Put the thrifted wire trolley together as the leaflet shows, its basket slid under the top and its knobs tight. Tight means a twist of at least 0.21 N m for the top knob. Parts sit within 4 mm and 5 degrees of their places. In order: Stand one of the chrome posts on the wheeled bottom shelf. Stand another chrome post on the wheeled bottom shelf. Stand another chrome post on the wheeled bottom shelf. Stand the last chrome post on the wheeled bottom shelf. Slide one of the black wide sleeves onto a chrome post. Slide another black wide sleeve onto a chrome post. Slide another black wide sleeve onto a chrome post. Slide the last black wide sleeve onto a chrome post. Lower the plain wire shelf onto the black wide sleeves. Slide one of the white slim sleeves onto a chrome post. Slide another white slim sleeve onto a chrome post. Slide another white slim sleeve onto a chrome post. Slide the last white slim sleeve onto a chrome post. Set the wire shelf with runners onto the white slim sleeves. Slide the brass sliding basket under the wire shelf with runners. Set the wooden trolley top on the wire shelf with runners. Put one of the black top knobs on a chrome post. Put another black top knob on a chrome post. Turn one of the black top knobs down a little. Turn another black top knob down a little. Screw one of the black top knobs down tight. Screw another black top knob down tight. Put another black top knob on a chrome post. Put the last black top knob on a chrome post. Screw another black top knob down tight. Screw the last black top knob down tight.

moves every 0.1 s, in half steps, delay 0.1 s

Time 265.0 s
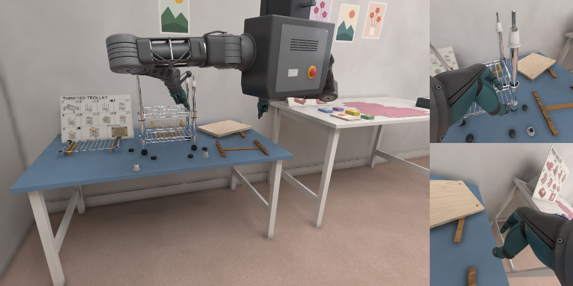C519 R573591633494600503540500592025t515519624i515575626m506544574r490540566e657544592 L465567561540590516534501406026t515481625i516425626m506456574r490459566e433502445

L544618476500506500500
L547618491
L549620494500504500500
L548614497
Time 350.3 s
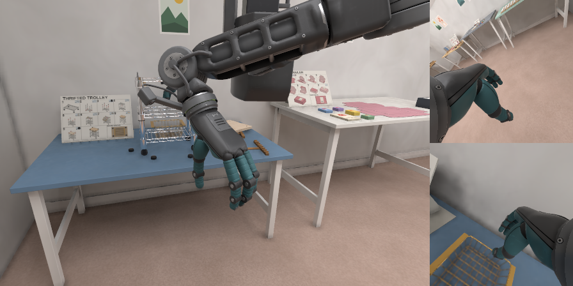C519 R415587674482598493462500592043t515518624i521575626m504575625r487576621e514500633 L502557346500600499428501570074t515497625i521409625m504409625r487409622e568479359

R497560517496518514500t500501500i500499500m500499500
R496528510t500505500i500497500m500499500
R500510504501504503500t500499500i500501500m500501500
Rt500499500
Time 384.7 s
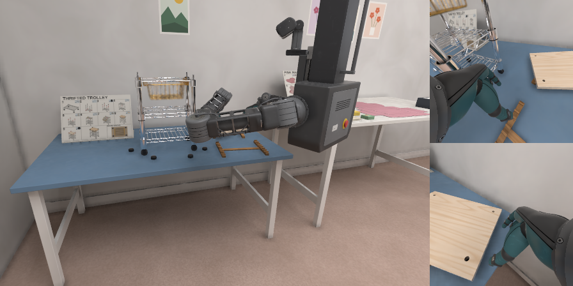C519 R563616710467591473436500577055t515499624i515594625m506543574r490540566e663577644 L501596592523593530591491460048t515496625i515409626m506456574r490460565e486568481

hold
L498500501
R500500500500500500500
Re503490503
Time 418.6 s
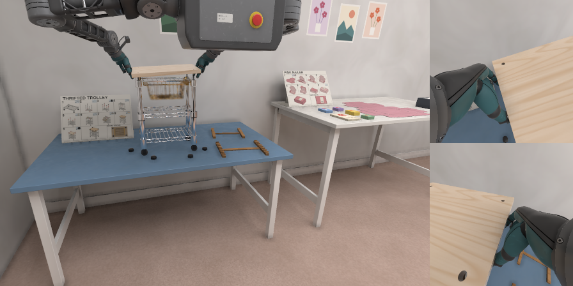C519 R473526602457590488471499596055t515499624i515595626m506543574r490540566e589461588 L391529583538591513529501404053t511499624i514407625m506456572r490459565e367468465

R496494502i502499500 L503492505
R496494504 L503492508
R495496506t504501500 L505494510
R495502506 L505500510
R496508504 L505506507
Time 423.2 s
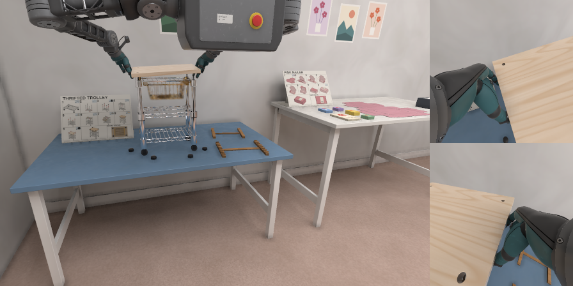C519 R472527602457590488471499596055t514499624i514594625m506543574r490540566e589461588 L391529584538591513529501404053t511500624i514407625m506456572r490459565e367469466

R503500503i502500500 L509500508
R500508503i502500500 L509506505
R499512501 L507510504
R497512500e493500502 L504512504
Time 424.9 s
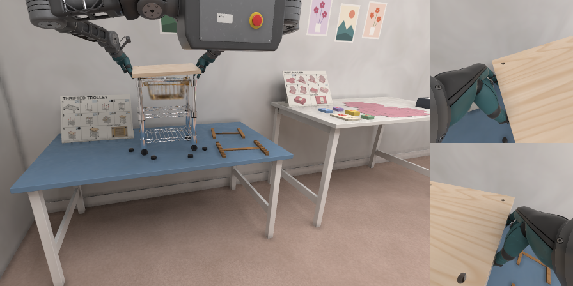C519 R473527603457590488471499596054t514500625i515595625m506543574r490540566e590461588 L392529584539591513529501404053t511500624i514407625m506456572r490459565e367469466

R496494502t503500500
hold
Ri502500500
hold
Rt504500500i502500500 L501494501
R494494498 L501492499
R491494495 L498494496
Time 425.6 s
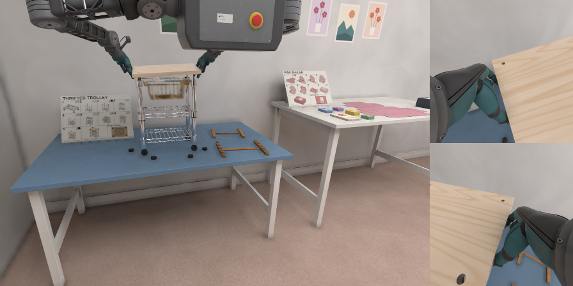C519 R473527603457590488471499596054t514500624i515594625m506543574r490540566e590460588 L392529584539591513529501404053t510500624i514407625m506456572r490459565e367469466

R490498494i501500500 L498498496
R493504496 L500504497
R494510498 L503508500
R496512499 L504512501
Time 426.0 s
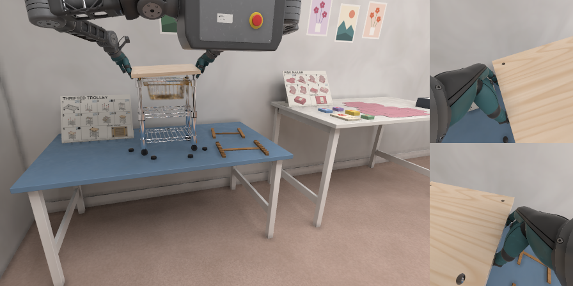C519 R472527602457590488471499596054t515500624i515594625m506543574r490540566e589461588 L391529583539591513529501404053t510499624i514407625m506456572r490459565e367468465

R494510500 L504512501
R496506502 L504506501
L504504501
hold
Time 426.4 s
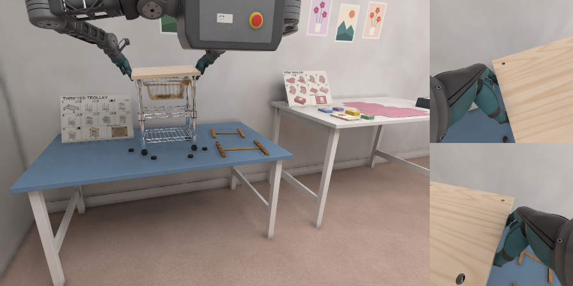C519 R472529602457590489471498596055t515499624i515594625m506543574r490540566e589463588 L391531583539591513529501404053t511500624i515407625m506456572r490459565e367469465

hold
hold
R497494497 L504492501
R497486497t501500500 L506486500
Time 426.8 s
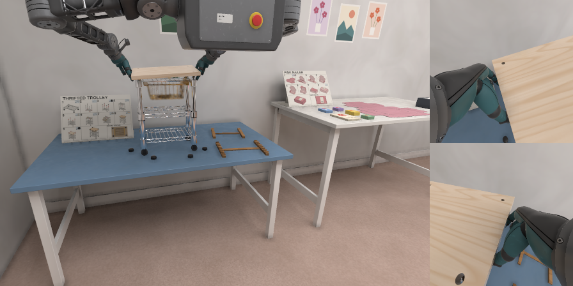C519 R472529602457590489471498596055t516499624i515594625m506543574r490540566e589463588 L391532583539591513529501404053t511500624i515407625m506456572r490459565e367469466

R496480499 L504480501
R496478502e496480502 L503478503
R496484502e496484502 L503482503
hold
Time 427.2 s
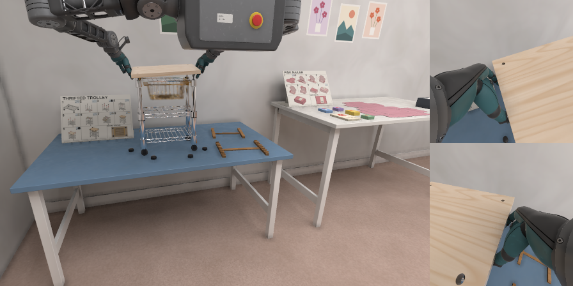C519 R472527602457590489471498596055t515499624i515594625m506543574r490540566e589461588 L391529583539591513529501404053t511499624i515407625m506456572r490459565e367468465

Rt502500501
hold
hold
hold
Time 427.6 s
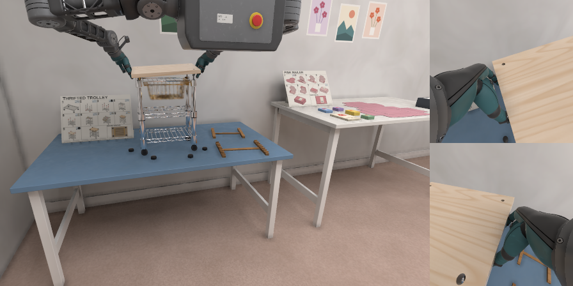C519 R472526602457590488471499596056t515498625i515594625m506543574r490540566e589460588 L391529583539591513529501404053t511499624i514407625m506456572r490459565e367468465

hold
R497494500t502502500 L504494504
R500494500 L507494504
R500498500 L509496505
R500504500 L507502504
R499508499t503501500 L504508504
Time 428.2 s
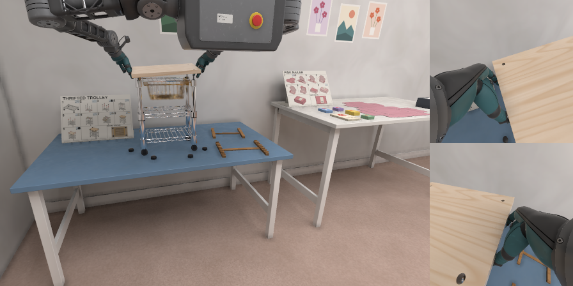C519 R473526602457590488471499596054t515500625i515594625m506543574r490540566e589460588 L391529583538591513529501404053t511499624i514407625m506456572r490459565e367469465

R497512500 L504512504
R497510500 L506510502
R497508500t502500500 L504506501
Rt502499500 L504504501
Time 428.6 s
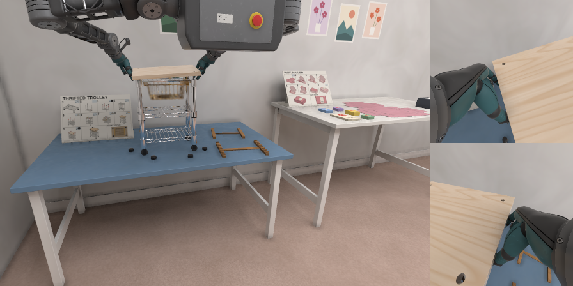C519 R473529602457590488471499596054t515500625i515594625m506543574r490540566e589462588 L392531584539591513529501404053t510499624i515407625m506456572r490459565e367469466

hold
hold
Ri500500501
hold
R497498497t501499500 L504496501
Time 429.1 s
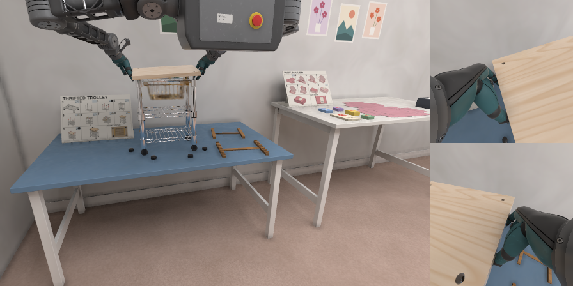C519 R473529602457590489471498596055t516500624i515595625m506543574r490540566e589462588 L392532584539591513529501404053t511500624i515407625m506456572r490459565e367470466

R497492497i501498500 L504490501
R497484497 L504484501
R497480500 L504478501
R496480502 L503480503
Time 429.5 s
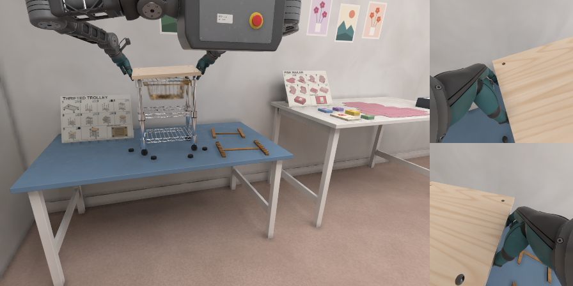C519 R473529601457590488471499596055t515499624i515594626m506543574r490540566e590462588 L392531583539591513529501404053t510500624i515407625m506456572r490459565e367469466

L503486503
hold
hold
hold
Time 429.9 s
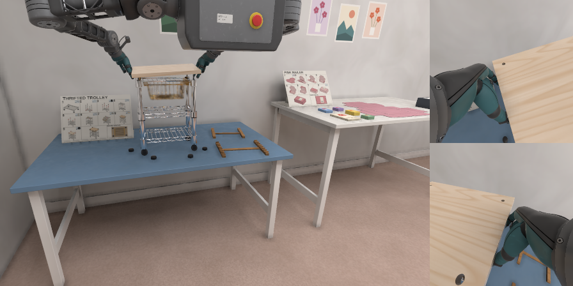C519 R473527602457590488471499596054t515499624i515593626m506543574r490540566e590461588 L392529583538591513529501404053t510500624i515407625m506456572r490459565e367469465

R497494503i501501499 L504494504
R499494504t501500500 L506494505
R499496504 L507496507
R499502504t502500500i502502500 L506500508e499496507
R497508503 L506506505
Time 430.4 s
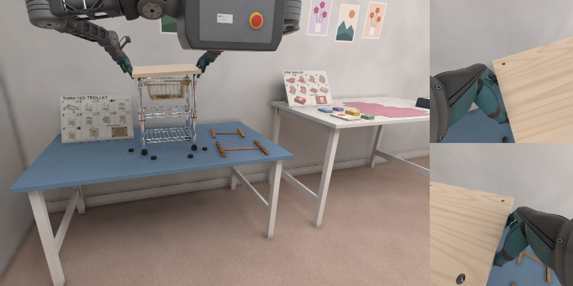C519 R473527602457590488471499596054t514499624i515593625m506543574r490540566e590461588 L392529584538591513529501404053t510500624i514407625m506456572r490459565e367469466

R499510501 L504510504
R497510500 L504512504
R497508500 L504506504
hold
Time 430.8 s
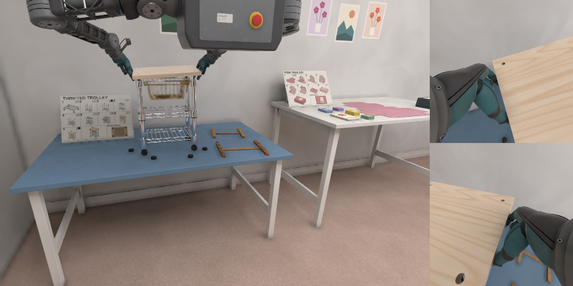C519 R473529602457590489471498596055t515499624i516595625m506543574r490540566e590462588 L392531584539591513529501404053t510500624i515407625m506456572r490459565e367469467

L506502500
hold
Ri500499501
hold
R499498499 L504496501
R499490499 L504490501
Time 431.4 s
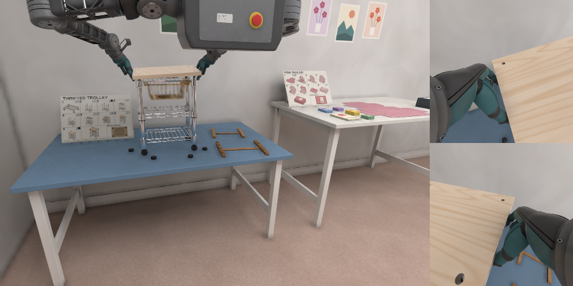C519 R473529602457590489471498596056t516499624i515596625m506543574r490540566e590463588 L392532584539591513529501404054t511500624i515407625m506456572r490459565e367469467

R499484499i500498500 L504484501
R497480500t501500500e499482501 L504478501
R494480500t501500500i501499500 L503480503
Rt501500500 L503486503
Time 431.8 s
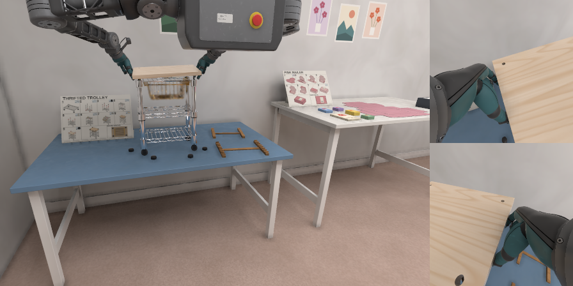C519 R474528602457590489471499596054t515499624i514593626m506543574r490540566e590461588 L392530584539591513529501404053t510500624i515407625m506456572r490459565e367469467

hold
R497496500i502501500
L504494504
Rt502500500
Ri501501500
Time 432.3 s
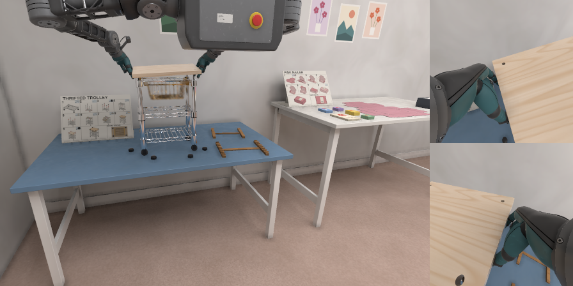C519 R473527602457590488471499596054t514500624i515594626m506543574r490540566e590460588 L392529584538591513529501404053t510500624i515407625m506456572r490459565e367468466

hold
L504494501
R497494500 L506494500
R499498499t503499500i502501500 L507496498
R499502499 L507502498
R497510500 L506508500
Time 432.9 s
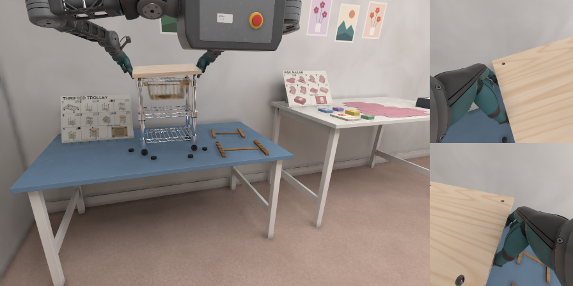C519 R474527602457590488471499596054t515500624i515594626m506543574r490540566e590460588 L392529583539591513529501404053t510500624i515407625m506456572r490459565e367468466

R497512500i501501500 L504510501
R496510499 L506510502
R496506499 L506506502
L504504501
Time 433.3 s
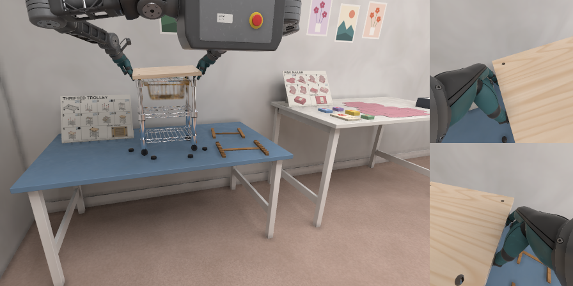C519 R474529602457590489471498596055t515499624i515595625m506543574r490540566e590462588 L392531583538591513529501404053t510500624i514407625m506456572r490459565e367469466

hold
R499502499
hold
Ri500499500
R499498499t501500501 L507496501
R499492499 L506490500
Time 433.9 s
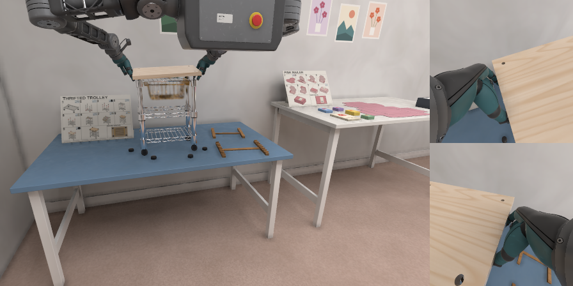C519 R473529602457590489471498596055t516499624i515595625m506543574r490540566e590462588 L392532583539591513529501404053t511500624i515407625m506456572r490459565e367469466

R499484499 L504484501
R497480500t501501500 L504478501
R496480502 L504480504
L504486504
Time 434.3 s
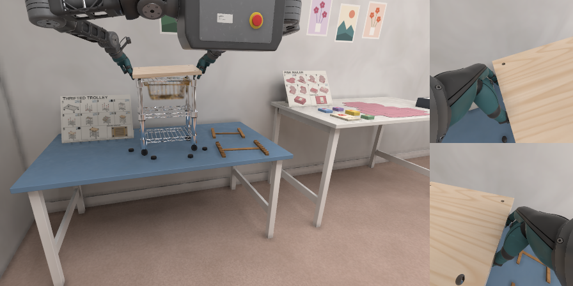C519 R474527602457590488471499596055t514499625i515594625m506543574r490540566e590461588 L392529583539591513529501404053t511499624i514407625m506456572r490459565e367468466

hold
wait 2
R494494500500498500500t503500499 L503494503
R493494502 L501494501500498500500
R492496503 L501498501
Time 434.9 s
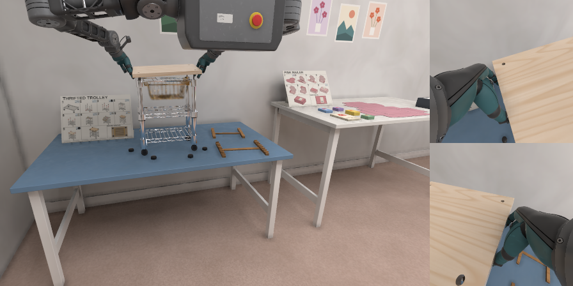C519 R474527602457590488471499596054t514500625i515594625m506543574r490540566e591461588 L392529583539591513529501404053t510499624i514407625m506456572r490459565e367468466

R492502503 L503502503
R496508502 L503508503
R497510500i502501500 L504510501
R497510500e493500502 L504510501
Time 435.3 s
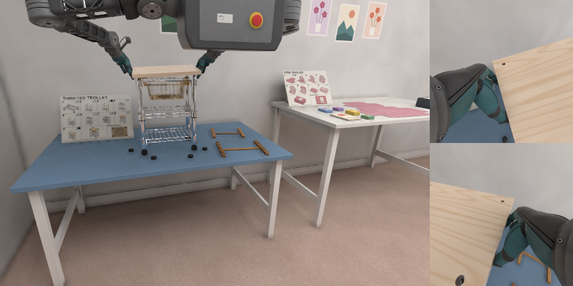C519 R473528602457590488471499596053t515500624i514594625m506543574r490540566e590462588 L392530583538591513530501405053t510499624i514407625m506456572r490459565e367468466

R496508502501498499500t502498501 L504508504
hold
hold
L506500500
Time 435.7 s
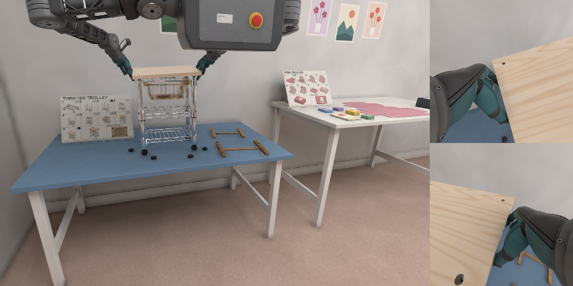C519 R473529603458590488470499595056t516498624i515595625m506543574r490540566e589462588 L392532584538591513530501405053t511500624i515407625m506456572r490459565e367469466

Rt501501500
hold
R499500499t501502500 L503500500
R503500500 L500500500
R507498501i500499500 L496498496
R511496502t500501500 L491496495
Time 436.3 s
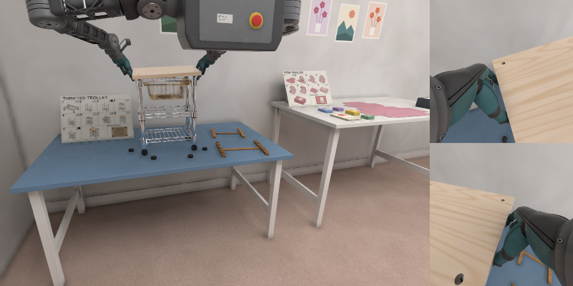C519 R473529603458590488470498595055t516499624i516595625m506543574r490540566e590462588 L392532583538591513530501405053t512500624i515407625m506456572r490459565e367469466

R513490501504500498500t499500500 L491496489503500500500t503501500i500499500m500500502r500501501
R511486496507502498500 L495496485507502498500
R511482491508502497500 L500498476508502497500t501501500
R509482490508502497500 L504498474508504497500
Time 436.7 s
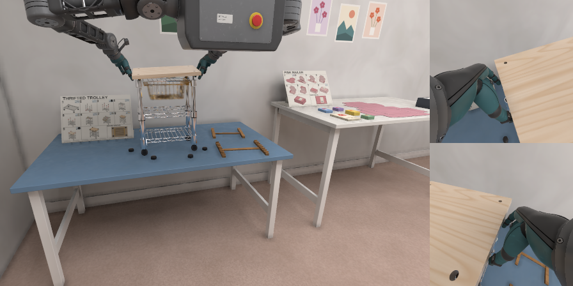C519 R475528603458590490470496595054t516500624i516594625m506543574r490540566e592461587 L390531582539591515529503404054t515500624i515406625m506457574r490460565e367468463

R508482491510502495500 L504498477508504497500
R505484491508504497500 L504496480508504497500
R498488490505502497500 L508496485505502497500
R491494492 L512498492
